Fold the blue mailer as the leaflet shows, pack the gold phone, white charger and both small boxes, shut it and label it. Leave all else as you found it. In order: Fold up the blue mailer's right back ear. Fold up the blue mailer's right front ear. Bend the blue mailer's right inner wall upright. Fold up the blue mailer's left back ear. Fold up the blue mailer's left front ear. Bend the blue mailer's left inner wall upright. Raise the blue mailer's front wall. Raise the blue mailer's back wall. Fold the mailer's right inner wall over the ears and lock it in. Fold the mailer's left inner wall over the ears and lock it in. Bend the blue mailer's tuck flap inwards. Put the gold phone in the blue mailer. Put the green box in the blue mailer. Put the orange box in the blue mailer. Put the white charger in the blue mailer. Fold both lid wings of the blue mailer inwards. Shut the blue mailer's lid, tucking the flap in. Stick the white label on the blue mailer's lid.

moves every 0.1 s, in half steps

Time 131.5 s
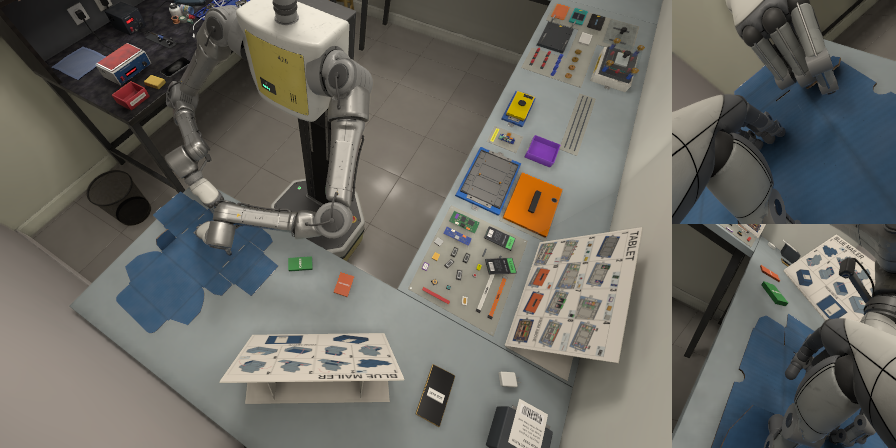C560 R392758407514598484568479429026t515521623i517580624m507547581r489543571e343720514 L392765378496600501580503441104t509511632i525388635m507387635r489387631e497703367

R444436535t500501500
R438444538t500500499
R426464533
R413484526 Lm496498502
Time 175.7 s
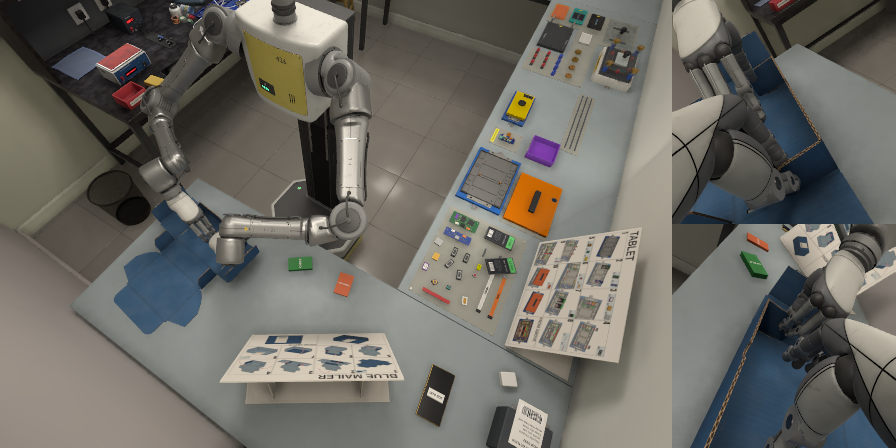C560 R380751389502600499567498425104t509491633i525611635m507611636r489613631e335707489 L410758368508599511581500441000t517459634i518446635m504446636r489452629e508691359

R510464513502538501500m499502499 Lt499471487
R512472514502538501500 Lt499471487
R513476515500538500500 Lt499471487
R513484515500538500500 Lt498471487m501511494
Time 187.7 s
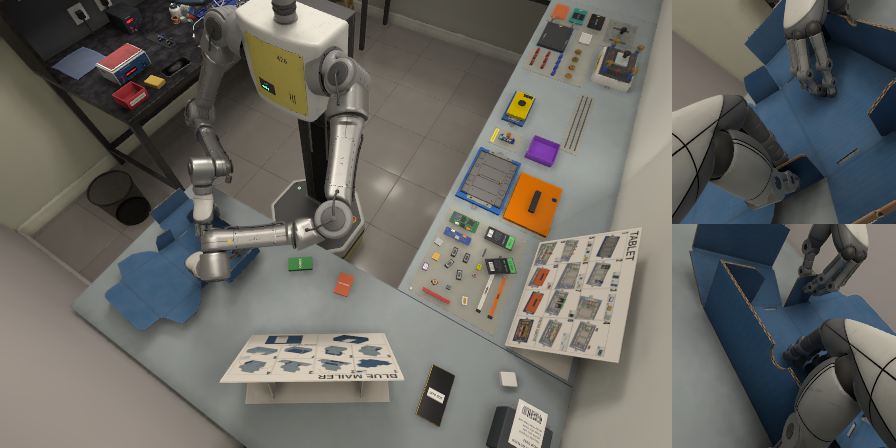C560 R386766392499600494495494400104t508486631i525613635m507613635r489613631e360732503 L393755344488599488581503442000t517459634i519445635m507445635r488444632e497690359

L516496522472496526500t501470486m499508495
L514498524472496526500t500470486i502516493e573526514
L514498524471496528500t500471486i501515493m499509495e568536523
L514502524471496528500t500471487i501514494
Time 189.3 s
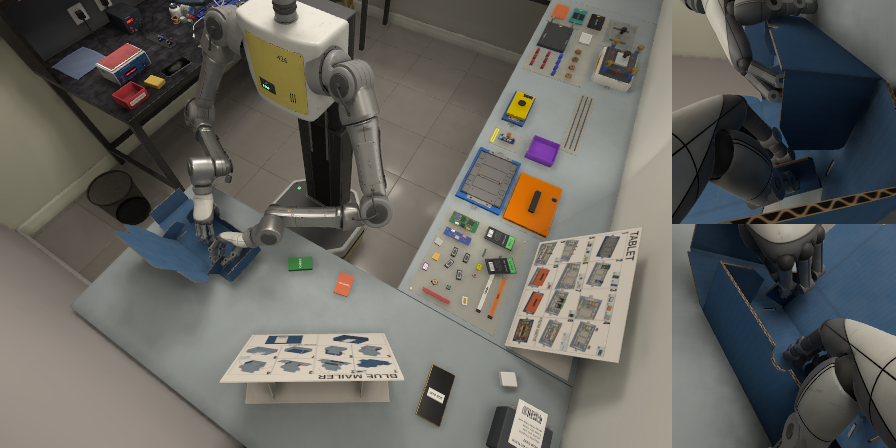C560 R386766392499600494496494400104t508486631i525613635m507612635r489613631e360732503 L401756355451565442583514446000t517459634i525446635m507444635r489442631e530722388

L505516509t499470486
Lt499470486
L503512502t499470486r500507497
Rm498490503 Lt499470486
Lt499470486
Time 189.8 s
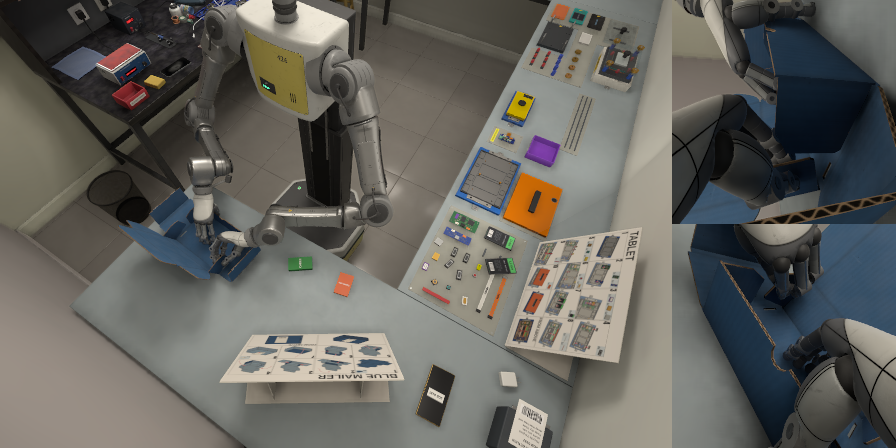C560 R386766392499600494497494400104t508486631i525613635m507612635r489613631e360732503 L402757356450565442583515446000t517459634i525446635m507444635r489442631e531723389

L506510505504494498500t499470486r500506497
R496532505506500499500 L507510508504492498500t499470486
R495532506506498499500 L509514512t499470486
R493532505507496498500t501508502m498491502 L510518513502496501500t499470486r500505498
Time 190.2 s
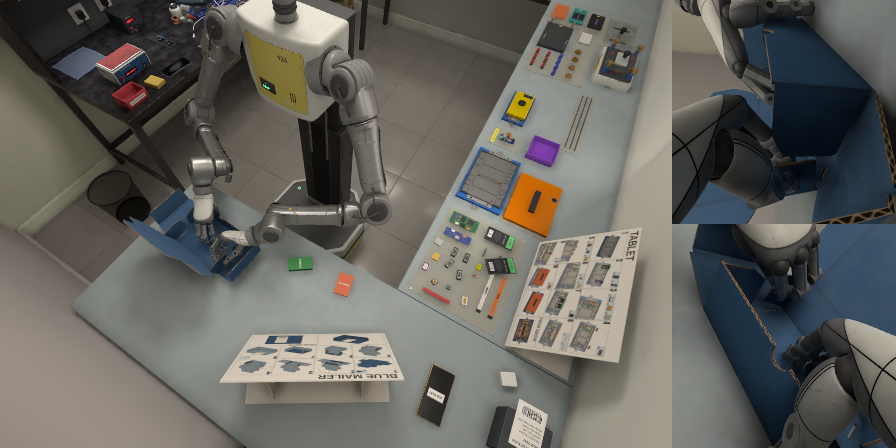C560 R386766392499600493498493400104t508486631i525613635m506612636r489613631e360731503 L402757357452565441584515448000t517459634i525446635m507444635r488441630e531725392

Rt501508502m499491502 L512522514t499470486
R492532507506496499500t501508502 L510524513t499471487
R492532507 L508520509t499471487
Rm500492502 Lt499471486
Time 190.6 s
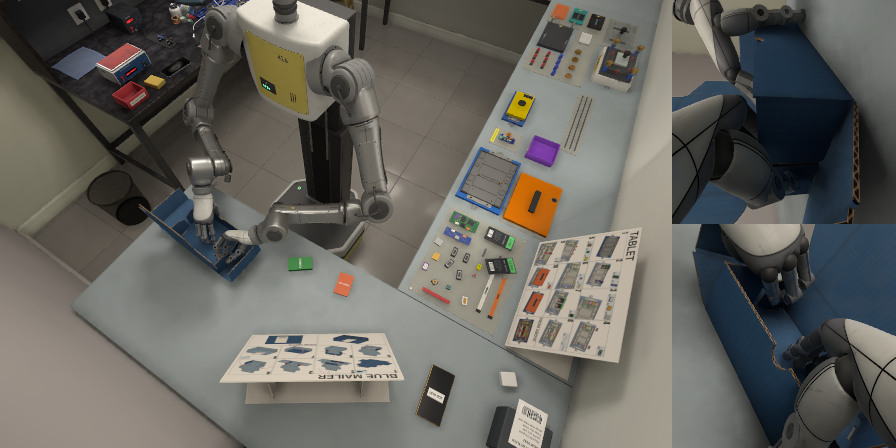C560 R386766392499600494499494400104t508487632i525613635m505612635r489613631e359731503 L404760359451564440584516448000t517459634i525446635m507444635r488440630e532727395

Lt499471486
Rm500492502 Lt499471487
L503510502503498500500t499471487
Rm500493502 L503510502495496503500t499471487
L505510504487494507500t499471487
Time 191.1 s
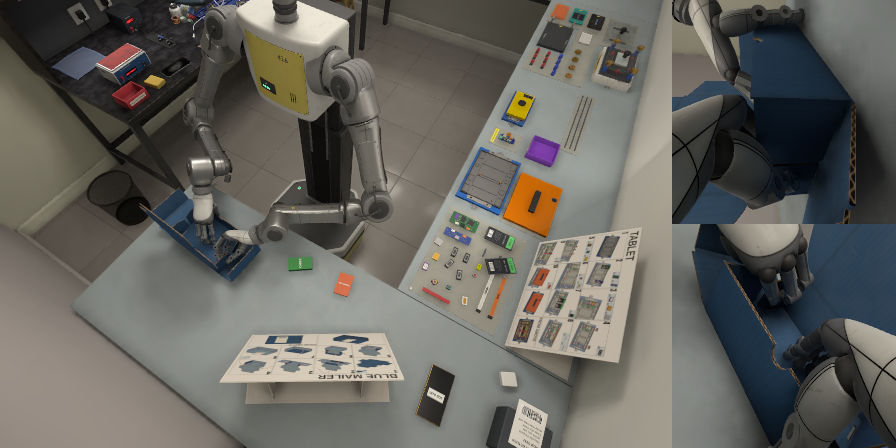C560 R386766392499600494499494400104t508487632i525613635m506612635r489613631e359731503 L404760359451563440584516448000t517459634i525446635m507443635r488440631e532728397

L503510505483494512500t499471487
Rm500493502 L503510505480494512500t499471487r500507497
Lt499471487
Rm500494502 L502506501495498503500t499471487m498512494
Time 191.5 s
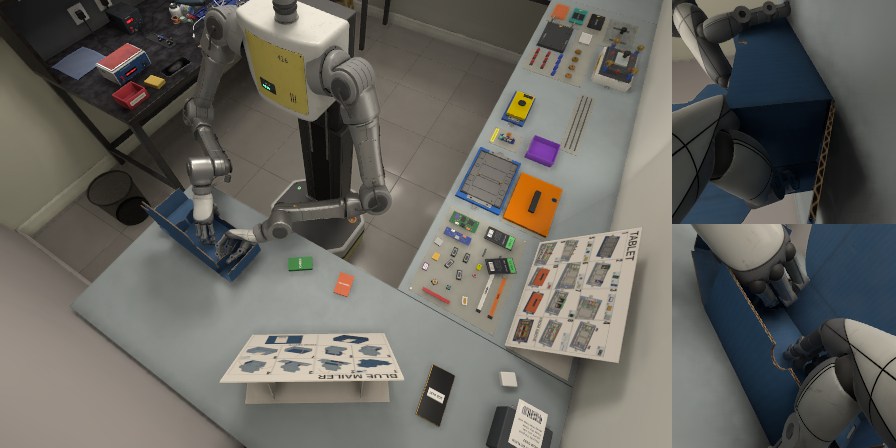C560 R386766392499600494499494400104t508487632i525613635m506612635r489613631e359731503 L404760359449551431585515449000t517458634i525446635m507443635r488440631e532734408

Rm500494502 Lt499472487
L502506501t499472487
Lt499472487r501508496
Lt499472487
Rm500494502 L502510501t499472487
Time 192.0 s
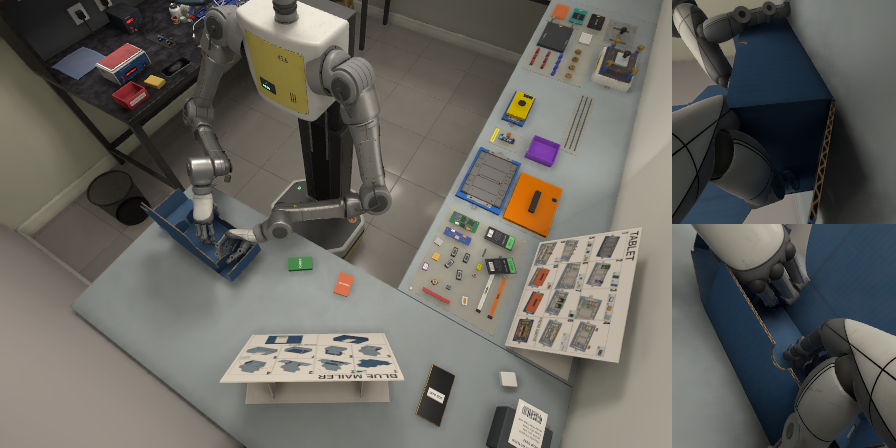C560 R386766392499600494499494400104t508487632i525613635m506612635r489613631e359731503 L404760359449551431584515449000t517458634i525446635m505443635r489440631e532734407

L502516501t499472487r500507497
L502518501t499472487
Rm500494502 L502520501t499472487
Rm500494502 L501520498t499472487
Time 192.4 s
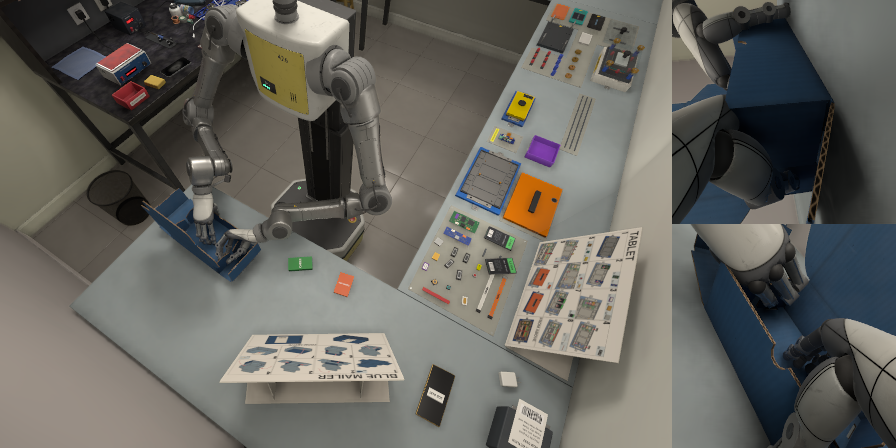C560 R386766392499600494499494400104t509488632i525613635m506612635r489613631e359731502 L404761359449551431584515449000t517458634i525446635m505443635r489440631e532734407

L501522498t503470486i496515492m500510495r500503499
Lt503471486
Lt503470486
Lt503471487
Lt503471487
R493528505t501509503i500498500m500495501r500498500 Lt503471487
R497508508t501507502i500495501m500494500r500495500 Lt503470487
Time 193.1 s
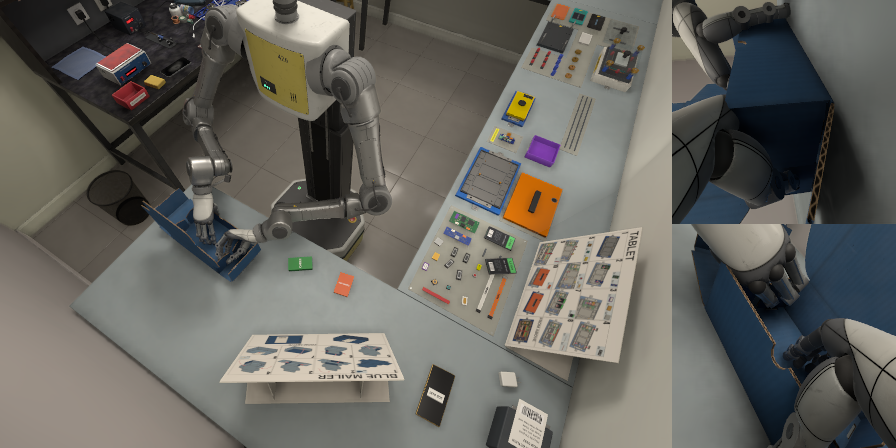C560 R386766393499600494499494400104t509488632i525612635m506613635r489613631e359731502 L404761359449552431584515449000t517458634i524446635m505443635r488440631e532734407

R500478513i500492500m500491500r500492500 Lt503470486
R499440514t500503500i500491500m500487500r500490500 L503522500t503470486
R496406518i500490500m500489500r500490500 Lt503470486
R490400520501496498500t500499500i500490500m500490500r500490500 L503520500t503470486
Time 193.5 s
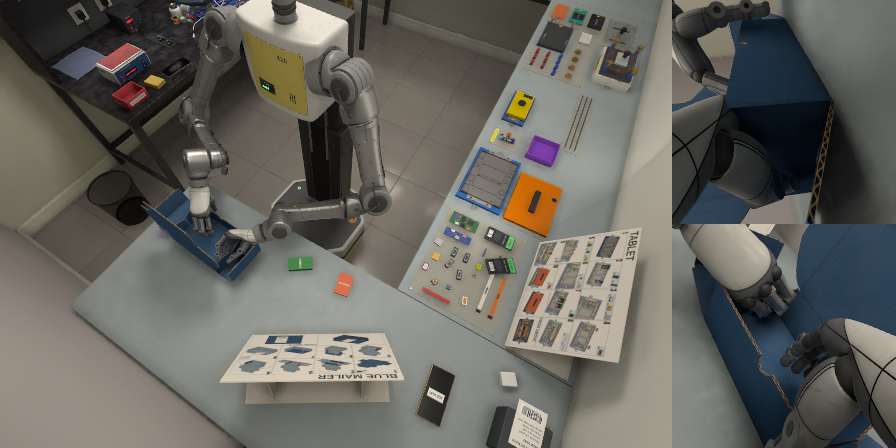C560 R385756396499600496500496400090t509494633i524601635m506601635r489601631e355729502 L404761359449552431584515449000t517458634i524446635m505443635r488440631e532734407

R484408518501492498500i500490500m500490500r500490500 Lt503470486
R471436518500480500500i500490500m500490500r500489500 Lt503470486
R460458519499470502500i500490500m500489500r500489500 Lt503470486
R453474521497464500500i500489500m500489500r500489500 Lt503470486
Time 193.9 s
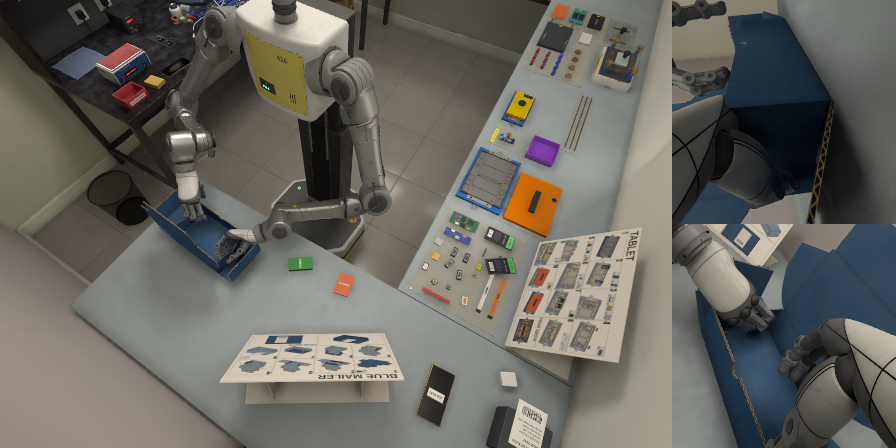C560 R380742399500600495512495401078t509493634i524587635m506588635r489587631e344720503 L404761359449552431584515449000t517458634i524446635m505443635r488440631e532734407

R451478520497462500500i500489500m500489500r500490500 Lt503470486
R450480519497462500500t500513502i500496500m500499500r500496500 Lt503470486
R450480519496462502500t500501500m500500501 Lt503470486
R447480519496464502500t500502499i500498500m500498500r500498500 Lt503470486
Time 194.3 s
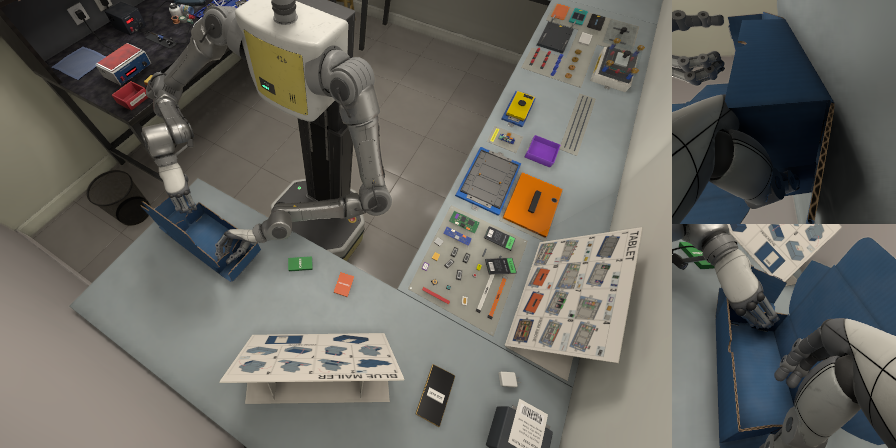C560 R370737403500600493538493408064t510500635i524579635m506581635r489579631e332707510 L404761359449552431585515449000t517458634i524446635m505443635r488440631e532734407

R448482521497464500500t500501499m500495500 Lt503470486
R445486518492466497500t501507500 Lt503470486
R442492518489468494500t502510500m500499500 Lt503470486
R436498521485472490500t502511500 Lt503470486
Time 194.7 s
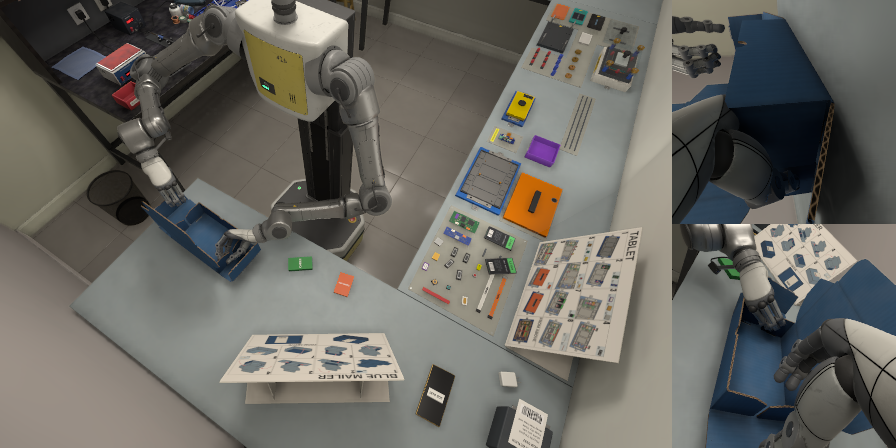C560 R359735407504599488559488420056t511504634i524576635m506576635r489577631e324694517 L404761359449552431585515449000t517458634i524446635m505443635r488440631e532734407

R431504520480476487500t502511500 Lt503470486
R428510520475480483500t502510500 Lt503470486
R427512519474480482500t502511500 Lt503470486
R426516520475482483500t501506500 Lt503470486
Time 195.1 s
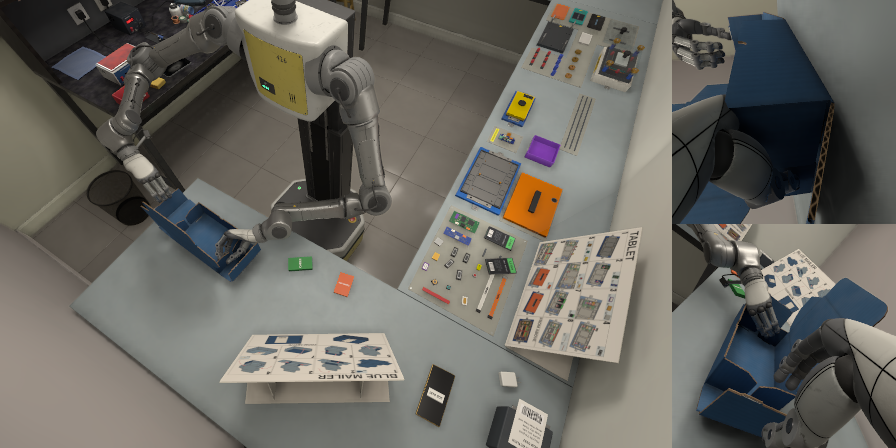C560 R345736411517595473568469434042t513518634i524576635m506577635r489577631e322690525 L404761359449552431585515449000t517458634i524446635m505443635r488440631e532734407

R429522523478484486500t501506500 Lt503470486
R441530527486490492500t500505500i500498500m500498500 Lt503470486
R455534528t501515497i500492498m500495498 Lt503470486
R475524519t500501500i500501500m500501500 Lt503470486
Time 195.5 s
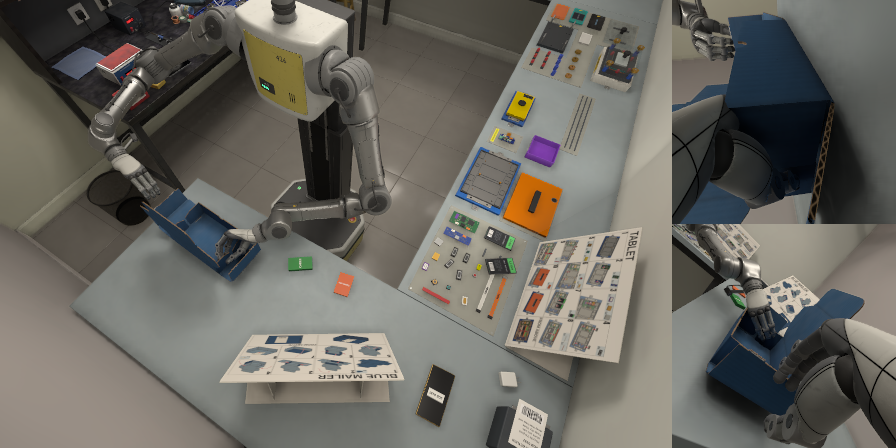C560 R332741416526590464570457443031t515527634i524573635m506575635r489577631e325695527 L404761359449552431585515449000t517458634i524446635m505443635r488440631e532734407

Rt500498500m500502500 Lt503470486
Rt499495501 Lt503470486
Lt503470486
Lt503470486
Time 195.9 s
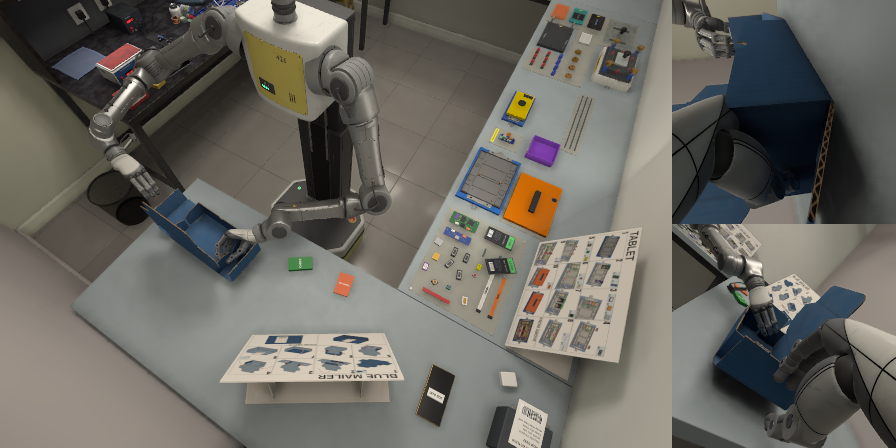C560 R331742417525590465571458443035t514525634i524577635m506576635r489577631e325695527 L404761359449552431585515449000t517458634i524446635m505443635r488440631e532734407

Lt503470486
Lt503470486
R502500497 Lt503470486
Lt503470486
Lt503470486
Lt503470486
Lt503470486
R505508497 L504518498t503470486
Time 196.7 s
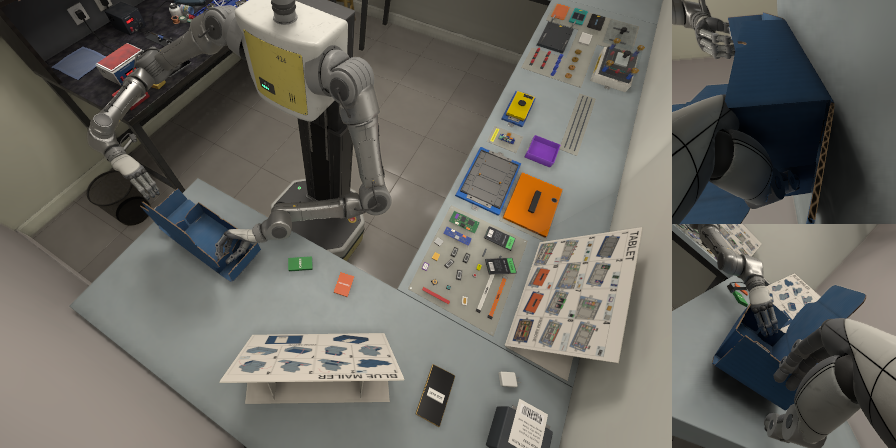C560 R331743417525590465571458443035t514525634i524577635m506576635r489577631e325695527 L404761359449552431585515449000t517458634i524446635m505443635r488440631e532734407

R511530493 L502518497493498505500t503470486
R517546488497500500500 Lt503470486
R522544484 Lt503470486
R532530479496500499500 L504518495493500505500t503471486
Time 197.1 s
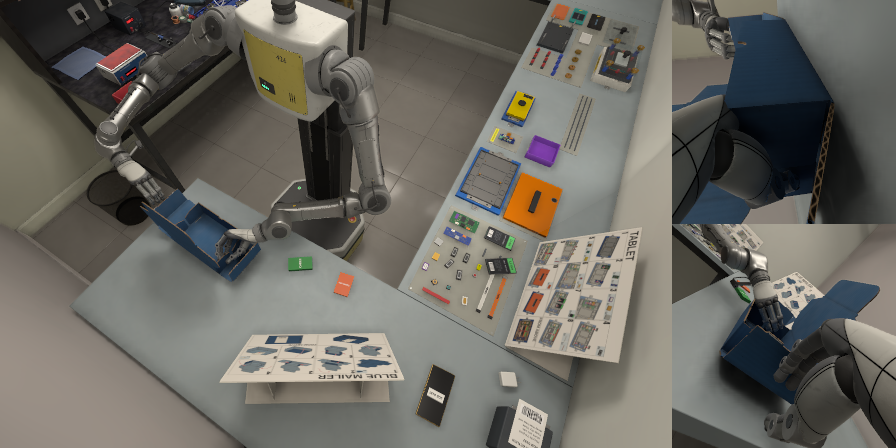C560 R334750415526590464571457444035t514525634i524577635m506576635r489577631e328700525 L404761359449551431585515449000t517458634i524446635m505443635r488440631e532734408

R539508472494500495500 Lt503470486
R547494469492500494500e507516485 Lt503471486
R551484467493500492500 L502518497t503471487
R553484465492500491500 Lt503471487
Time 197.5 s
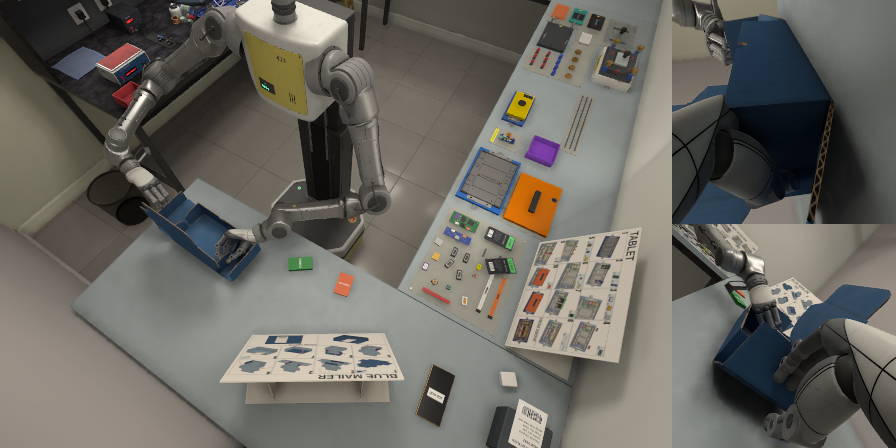C560 R342750409529587460569452446035t514525634i524577635m506576635r489577631e330704522 L404761359449551431585515449000t517458634i524446635m505443635r488440631e532734407

R554488463490500487500 Lt503471487
R554492463490500487500i501501500 Lt503471487
R556496465493500489500 Lt503471487
R554498463497500498500 Lt503471486
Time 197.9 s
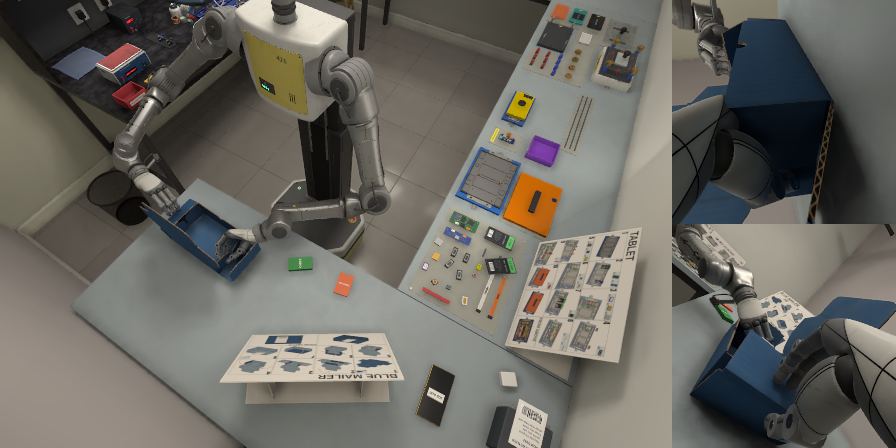C560 R352748402536582455565444449034t514525634i525575635m506576635r489577631e333709518 L404761359449551431585516449000t517458634i524446635m505443635r488440631e532734407

R553504465502500507500i500502501e500500474 Lt503471486
R545506469508502516500i500502501 Lt503471487
R531506476510504526500 Lt503471487
R521506483511504531500 Lt503471487
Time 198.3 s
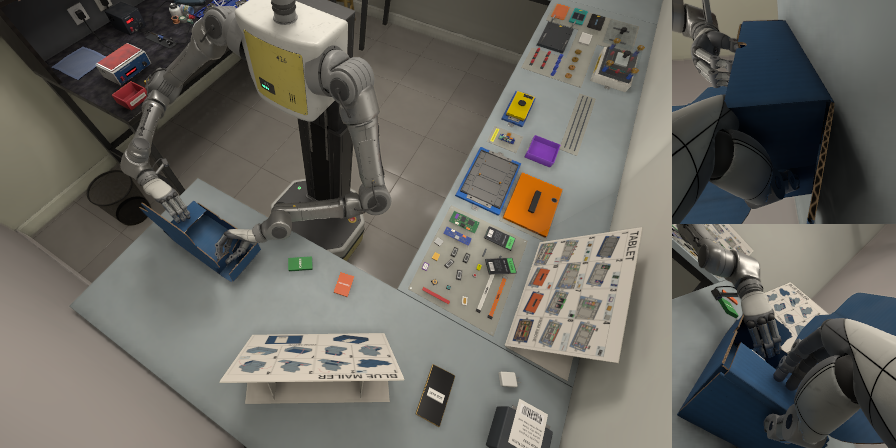C560 R361749395528586458569452446036t514524634i525577636m506576635r489577631e332707514 L404761359449551431585516449000t517458634i524446635m505443635r488440631e532734408

R513506487511504534500 Lt503471487
R509508489510504536500 Lt503471487
R509510489509504537500t500501501 Lt503471487
R509510489508504539500i500499500 Lt503471487
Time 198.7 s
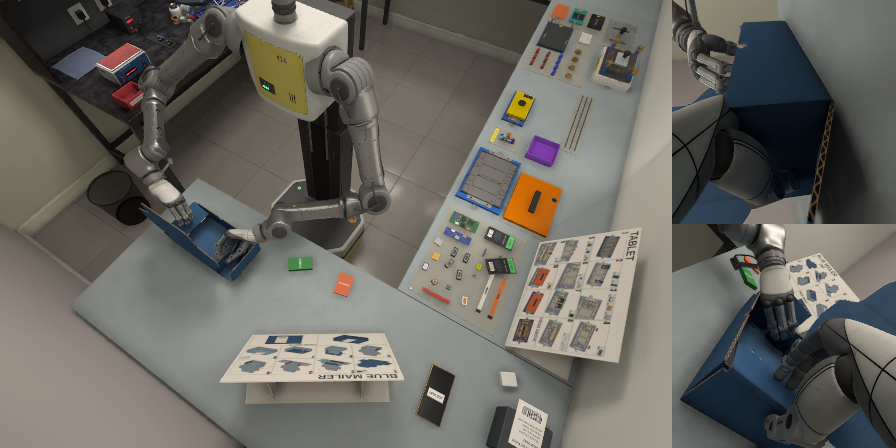C560 R362751394507593464576471442037t514524634i525578636m506576635r489577631e329703510 L404761359449551431585516449000t517458634i524446635m505443635r488440631e532734408

R506512489506504541500 Lt503471487
R503512490504504541500i500499499 Lt503471487
R500514490502504540500t501503499i500498499 Lt503471487
R502512491501502534500 Lt503471487
